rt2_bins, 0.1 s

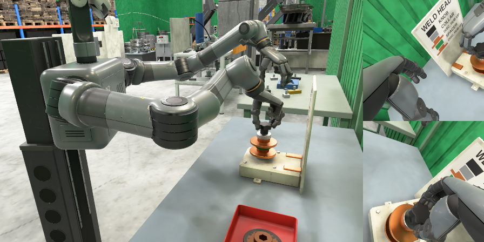R 625 28 179, 1 0 -100, 93 37 1, 41, tips 12 17 123, 26 75 125, 6 74 124, -14 43 56. L 692 229 281, -1 0 -100, -76 65 1, 71, tips 17 -3 124, 27 -90 125, 6 -90 124, -13 -40 67. Base. Camera 416 -821 501, -8 94 -34, 100 7 -4

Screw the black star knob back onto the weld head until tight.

0 128 128 128 128 128 128 138 128 127 128 128 128 128 128 129 128 128 128 128 128 128 128 128 128 128 66 128 128 128 128 128 128 128 128 128 128 128 128 128 128 128
